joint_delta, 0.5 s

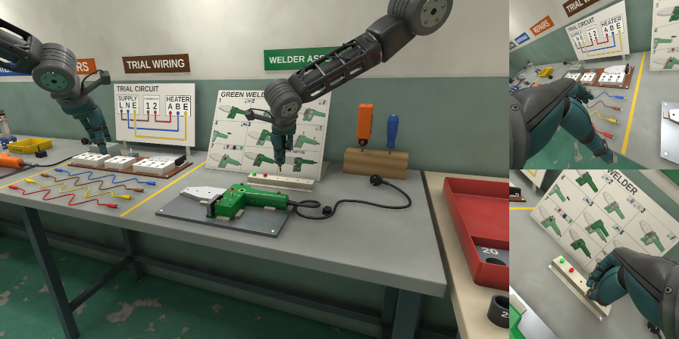R joints 22 43 -99 109 -21 -78 117, 254 -159 98, 2 -1 -100, 97 -25 2, 2, tips 15 38 123, 24 55 125, 7 55 125, -10 41 61. L joints -55 62 -15 130 -28 -44 100, 223 300 195, 5 -14 -99, -97 -25 -1, 96, tips 15 12 123, 21 -106 124, 4 -106 125, -13 -107 122. Torso joints 637. Base. Camera -571 6 399, 93 -10 -36, -13 -99 -4

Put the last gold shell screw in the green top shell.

R429383461507436354512498t500502499i500498499m500499500r500500500 L499500501501500500500500 B500500500
